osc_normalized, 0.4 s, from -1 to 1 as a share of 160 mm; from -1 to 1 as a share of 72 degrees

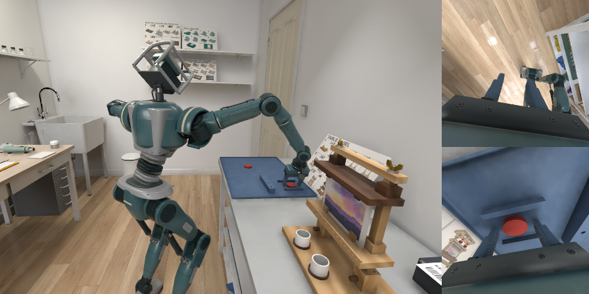R 424 -548 21, 28 25 -93, -66 75 0, 73. L 329 333 166, -1 0 -100, 0 -100 0, 46. Base. Camera -668 -841 514, 79 55 -28, 58 -82 3

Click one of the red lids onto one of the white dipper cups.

[0.000, 0.000, 0.000, 0.000, 0.000, 0.005, 0.45, 0.000, 0.000, 0.000, 0.000, 0.000, 0.000, 0.17, 0.000, 0.000, 0.000]
